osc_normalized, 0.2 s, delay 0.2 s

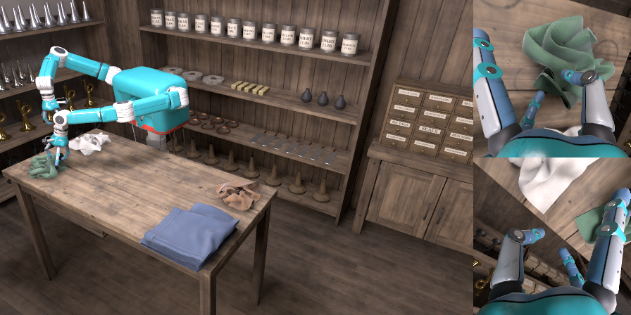R 484 -247 966, 0 -1 -100, 100 9 -1, 35, tips 0 -24 123, 93 0 111, 0 24 123, -96 0 108. L 616 -32 878, 28 -16 -95, 81 -49 32, 41, tips 0 27 123, 96 0 108, 0 -27 124, -97 0 108. Base. Camera 1315 1551 1774, -71 -50 -50, -59 81 3

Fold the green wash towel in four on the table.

[0.000, 0.000, 0.000, 0.000, 0.000, 0.000, 0.44, 0.000, 0.000, 0.000, -0.007, 0.000, 0.007, 0.000, 0.000, 0.000, 0.000, 0.000, 0.000, -0.004, -0.001, -0.024, 0.000, 0.000, 0.000, 0.36, 0.000, 0.000, 0.000, 0.000, 0.000, 0.000, 0.000, 0.000, 0.000, 0.000, 0.000, 0.000, 0.000, 0.000, 0.000]
